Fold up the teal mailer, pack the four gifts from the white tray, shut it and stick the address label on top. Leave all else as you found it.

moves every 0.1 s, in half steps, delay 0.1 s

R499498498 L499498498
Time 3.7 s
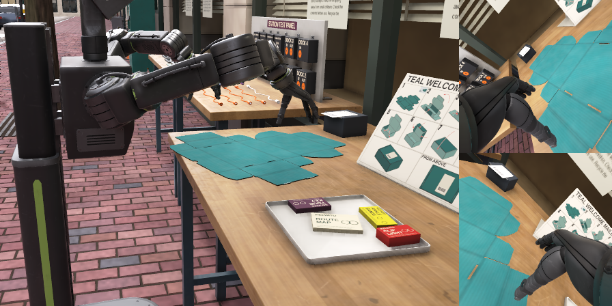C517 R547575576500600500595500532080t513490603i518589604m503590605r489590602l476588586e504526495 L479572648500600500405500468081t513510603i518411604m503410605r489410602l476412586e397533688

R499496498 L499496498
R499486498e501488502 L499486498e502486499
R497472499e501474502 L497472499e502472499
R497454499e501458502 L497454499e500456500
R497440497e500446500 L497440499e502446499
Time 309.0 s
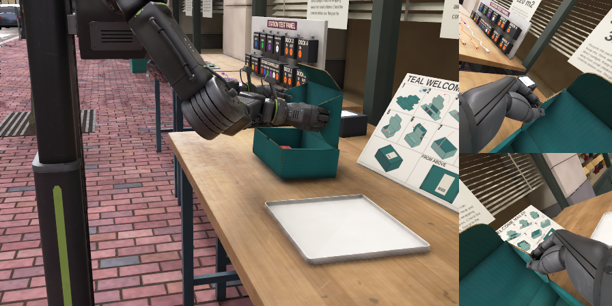C517 R562566556571521567569499427000t514534605i518547607m503546605r490544603l477544592e493547473 L547565612595521477476501403000t514468605i517455605m503455606r489457602l477457591e446547650

R470518516t500516493i498485494r500498499l500499499e451544533 L483520473e474546444
R468524506501502502500e445538514 L476526480e461538458
R465528501m501493497e443534506 L470530483t500485494i501508498m501512494e456532465
R468532497e444530502 L472534486m501514493e453530469
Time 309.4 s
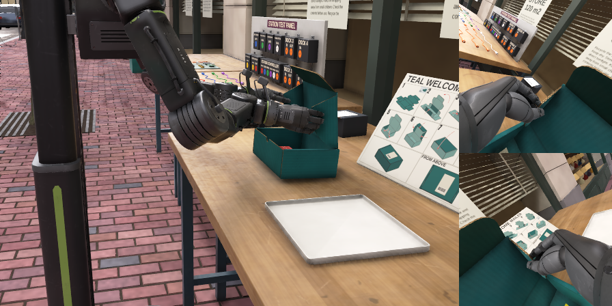C517 R558568557576521562563500423002t513534604i518549607m503548606r489544603l477543591e486554479 L544567609596521484484501401002t513467605i517453605m503453607r489457602l477457591e443554641

R472536495502496499500e444526497 L473538488e453526473
R473540493502494499500e453518493 L474540492i499508497r501502499e457518482
R474540492500492500500t502515495i499483494l500501501 L475538494498508501500e464510494
R482532490501488502500 L480532500500512500500i498509496e473498512
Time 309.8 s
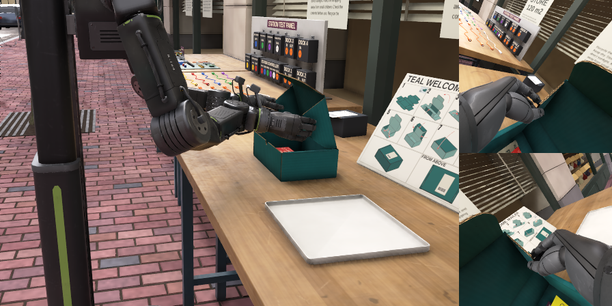C517 R553573556575521562564499423002t512534604i518549607m504548606r489544603l477543591e478558479 L539572608596521484484501401001t513467604i519453606m501454606r489458601l477457591e436558637

R491524489501482502500 L487524506500518500500i498510496
R497516488501478502500 L492518510498522501500
R501512488501476502500 L492514512498524501500
R501508493
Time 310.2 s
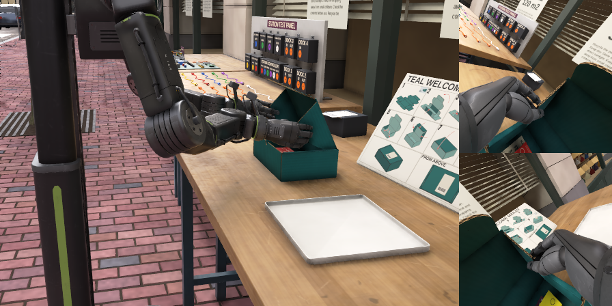C517 R551576554570521568570500428002t512533605i519548607m504548606r489544603l477544592e475558475 L536576609595521477476501403002t512468604i518453605m501454606r490458601l477457591e432558639

R501506497501488502500t504516494i497483493r500499499l500499499 L497506503498512501500
Lt503484494m503513493r500500501
hold
hold
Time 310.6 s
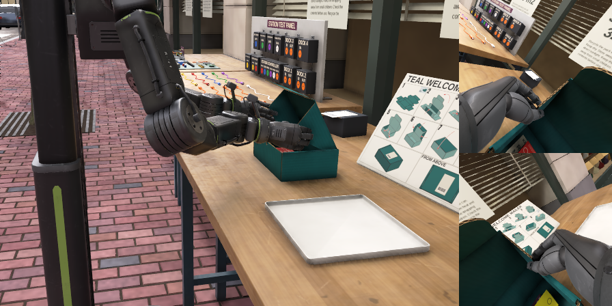C517 R551577553566521572573500432002t512533605i514547606m504547606r489544602l477543591e476556471 L536577610594521471471501404002t512468604i518454605m502454606r489457602l477457591e430556643

Ri503485495l500501500 Li499508497r500502499
Rt503512496i503488496m500495498r500499500
Rt500504499i500496499m500498499r500500501l500500501
Rt498499500i496500499m500501500r500501500l500499500
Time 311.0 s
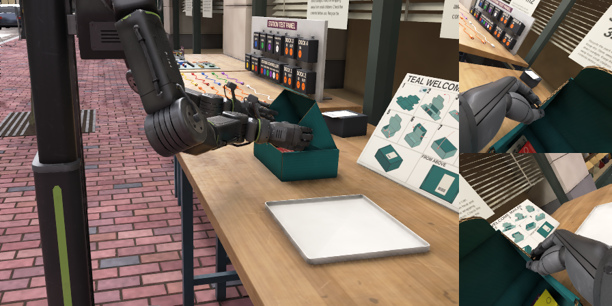C517 R551577553566522572573500432002t515533605i518547607m504547606r489544602l477544591e476556471 L536577610593521471470501404002t513469604i517454605m502454606r489458602l477457591e430556643

Rt498499500i497501499m500502500r500502500l500501500
Rt499498500i498501499m500502500r500503500l500502499
Rt499498499i498501499m500503500r500504500l500504500
Rt499495499i499505499m500506500r500508500l499507500
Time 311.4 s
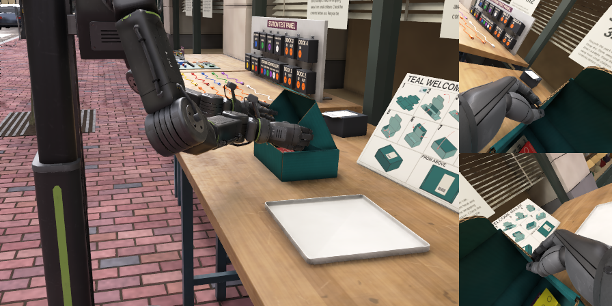C517 R551577553566522572574500433007t513530605i514550606m504549605r489546602l477545591e476556471 L536577610593521471470501404001t513469604i517454605m502454606r489458602l477457591e430556643

Rt500490500i500512499m500509500r500510500l499513501
Rt500489500i503514498m500509500r500513500l499512501
Ri502508499m500506500r500509500l500509501
Ri501502500l501506500
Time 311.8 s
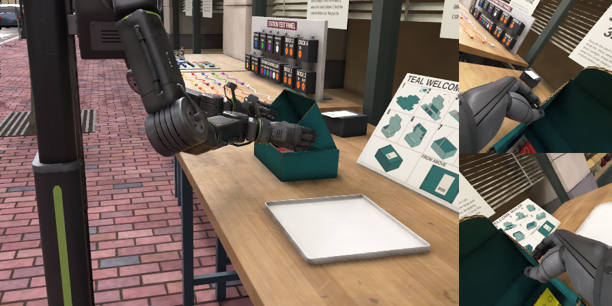C517 R551577553565521573574500433027t512521605i515562605m503559605r489558602l476558592e476556471 L536577610593521471470501405001t513469604i517455605m502455606r489458602l477457591e430556643

Ri502498501
R497500497
R487500495l500501500
R472504491
